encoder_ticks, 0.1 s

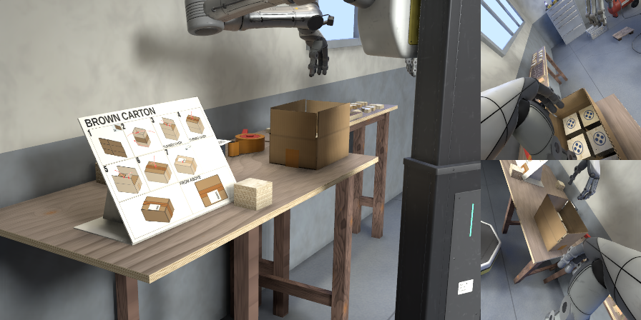R joints 2 73 1 128 92 -75 -34, 455 -398 294, 1 -12 -99, 35 93 -10, 78, tips 11 4 134, 25 98 136, 6 98 135, -11 98 131. L joints 62 48 -73 134 43 -67 53, 503 14 305, -1 1 -100, -65 76 1, 75, tips 11 -5 133, 25 -96 136, 6 -97 135, -11 -97 131. Torso joints 844. Base. Camera -1178 1056 485, 88 -40 -24, -41 -91 0
2070,2879,2057,3505,3097,1199,1666,78,11,4,134,25,98,136,6,98,135,-11,98,131,2754,2595,1218,3578,2535,1288,2656,75,11,-5,133,25,-96,136,6,-97,135,-11,-97,131,844,0,0,2048

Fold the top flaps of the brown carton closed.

2070,2878,2057,3505,3098,1199,1666,77,11,4,134,25,98,136,6,98,135,-11,97,131,2754,2594,1218,3577,2535,1288,2655,75,11,-5,133,25,-96,136,6,-97,135,-11,-97,131,844,-7,-25,2106
